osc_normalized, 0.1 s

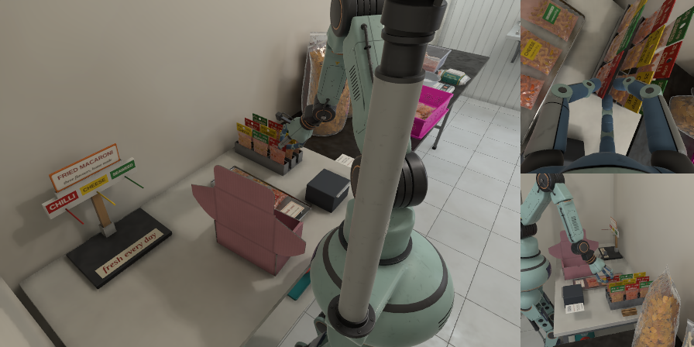R 451 -287 137, 58 -2 -81, 1 -100 2, 22, tips 0 -19 146, 16 9 147, -16 9 146. Base. Camera -147 589 837, 49 -61 -62, -77 -64 1

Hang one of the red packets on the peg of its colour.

[0.000, 0.000, 0.000, 0.000, 0.000, 0.000, 0.81, 0.000, 0.015, 0.000, -0.014, -0.007, 0.000, 0.013, -0.006, 0.000, 0.000, 0.000, 0.000]
